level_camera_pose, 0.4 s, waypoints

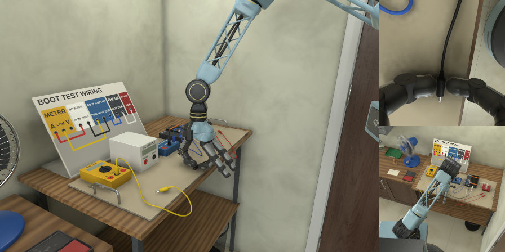R 32 439 847, 0 100 -7, 86 -4 -51, 10, tips 0 -18 158, 30 125 156, 0 15 160, -30 125 157. Base. Camera 452, 0 32 95, 100 0 0
R508610462500600493586496449010t500500500i500500500m500500500r500500500 B500500500

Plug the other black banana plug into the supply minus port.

R508606462500600493586496449000t500504500i500501500m500494500r500501500
